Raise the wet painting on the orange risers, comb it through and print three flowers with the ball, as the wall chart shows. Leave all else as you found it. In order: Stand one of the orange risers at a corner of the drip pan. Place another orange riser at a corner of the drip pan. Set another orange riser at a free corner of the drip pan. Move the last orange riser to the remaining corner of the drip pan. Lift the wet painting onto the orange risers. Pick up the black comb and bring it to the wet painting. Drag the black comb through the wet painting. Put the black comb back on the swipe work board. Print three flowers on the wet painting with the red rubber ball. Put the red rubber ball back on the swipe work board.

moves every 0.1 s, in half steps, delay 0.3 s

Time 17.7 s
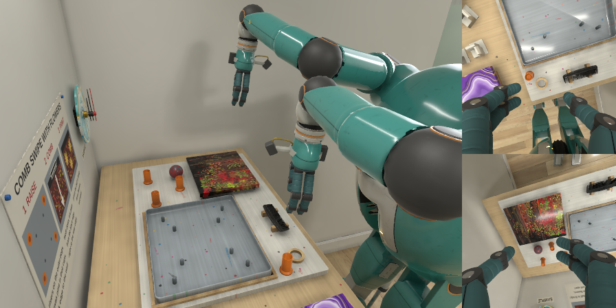C528 R501579487482598501509502400057t500457646i512532647m488532647e550537424 L535608388488599501506500600058t500543646i512467647m488467647e555545314

R422530451501500504500t500509498i500491498m500491498 L496520489t500491498i500509498m500509498
R423530453t500502500i500499500m500499500 Lt500497500i500501500m500501500
R427528454500500502500t500509498i500495499m500495499 Lt500491498i500505499m500505499
R434524459t500501501i500504501m500504501 Lt500498501i500497501m500497501
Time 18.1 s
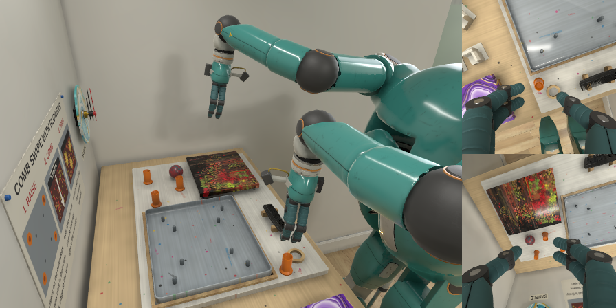C528 R484586476481598501509503400044t500466645i512527646m488527646e548543424 L533618383486599502509500600046t500535645i512472646m488472646e557551309

R451518470500500502500
R469512480t500498501
R486504491 Lt500501500
R496500499500500502500
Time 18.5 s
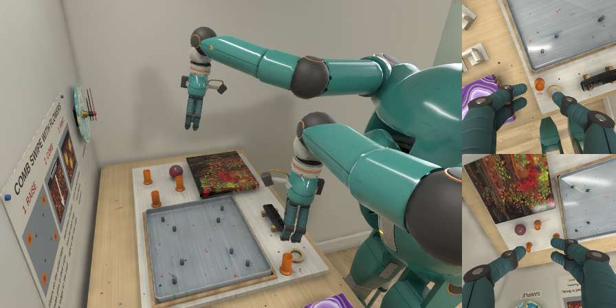C528 R469592467481598501508503400040t500471645i512527646m488527646e545547428 L533618382486599502509500600040t500529645i512473647m488473647e557551309

R500500500
hold
hold
R500500502
